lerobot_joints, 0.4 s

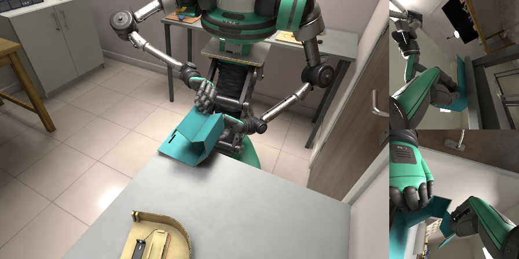R joints 70 45 -106 122 -57 -47 59, 465 29 937, 94 17 -28, -3 89 45, 0, tips 18 39 124, 22 55 127, 4 46 124, -13 47 122, -28 49 110. L joints 0 33 -37 96 12 34 -62, 464 71 821, 99 -13 2, 13 92 -38, 0, tips 14 -40 124, 21 -52 126, 4 -51 125, -14 -48 122, -28 -48 109. Torso joints 260. Base. Camera 1034 248 1405, -68 -29 -67, -40 92 1
{"right_j1.pos": 69.8, "right_j2.pos": 45.3, "right_j3.pos": -105.8, "right_j4.pos": 122.1, "right_j5.pos": -56.6, "right_j6.pos": -46.7, "right_j7.pos": 58.7, "right_grip.pos": 0, "right_thumb_x.pos": 17.8, "right_thumb_y.pos": 38.7, "right_thumb_z.pos": 123.7, "right_index_x.pos": 21.6, "right_index_y.pos": 54.6, "right_index_z.pos": 126.8, "right_middle_x.pos": 3.9, "right_middle_y.pos": 45.8, "right_middle_z.pos": 123.6, "right_ring_x.pos": -12.9, "right_ring_y.pos": 46.9, "right_ring_z.pos": 121.9, "right_little_x.pos": -27.9, "right_little_y.pos": 49.3, "right_little_z.pos": 109.6, "left_j1.pos": -0.4, "left_j2.pos": 33.1, "left_j3.pos": -37.0, "left_j4.pos": 96.0, "left_j5.pos": 12.0, "left_j6.pos": 34.0, "left_j7.pos": -62.2, "left_grip.pos": 0, "left_thumb_x.pos": 14.3, "left_thumb_y.pos": -39.5, "left_thumb_z.pos": 124.4, "left_index_x.pos": 20.6, "left_index_y.pos": -52.0, "left_index_z.pos": 125.9, "left_middle_x.pos": 4.1, "left_middle_y.pos": -50.7, "left_middle_z.pos": 124.7, "left_ring_x.pos": -13.8, "left_ring_y.pos": -48.3, "left_ring_z.pos": 122.1, "left_little_x.pos": -28.0, "left_little_y.pos": -48.3, "left_little_z.pos": 108.9, "t1.pos": 260.1, "forward.pos": 0.0, "left.pos": 0.0, "turn_left.pos": 0.0}

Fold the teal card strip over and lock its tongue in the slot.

{"right_j1.pos": 59.7, "right_j2.pos": 41.6, "right_j3.pos": -106.3, "right_j4.pos": 108.5, "right_j5.pos": -82.8, "right_j6.pos": -56.9, "right_j7.pos": 88.5, "right_grip.pos": 0, "right_thumb_x.pos": 16.8, "right_thumb_y.pos": 67.7, "right_thumb_z.pos": 109.6, "right_index_x.pos": 18.2, "right_index_y.pos": 28.8, "right_index_z.pos": 114.9, "right_middle_x.pos": 4.7, "right_middle_y.pos": 40.6, "right_middle_z.pos": 120.8, "right_ring_x.pos": -12.9, "right_ring_y.pos": 46.8, "right_ring_z.pos": 121.9, "right_little_x.pos": -27.8, "right_little_y.pos": 49.3, "right_little_z.pos": 109.6, "left_j1.pos": -0.2, "left_j2.pos": 32.2, "left_j3.pos": -37.0, "left_j4.pos": 94.4, "left_j5.pos": 12.8, "left_j6.pos": 37.0, "left_j7.pos": -60.8, "left_grip.pos": 0, "left_thumb_x.pos": 14.9, "left_thumb_y.pos": -70.9, "left_thumb_z.pos": 108.5, "left_index_x.pos": 18.9, "left_index_y.pos": -29.8, "left_index_z.pos": 114.4, "left_middle_x.pos": 4.7, "left_middle_y.pos": -43.7, "left_middle_z.pos": 121.0, "left_ring_x.pos": -11.8, "left_ring_y.pos": -41.7, "left_ring_z.pos": 118.7, "left_little_x.pos": -27.6, "left_little_y.pos": -48.3, "left_little_z.pos": 109.0, "t1.pos": 259.3, "forward.pos": 0.1, "left.pos": -0.1, "turn_left.pos": 0.0}
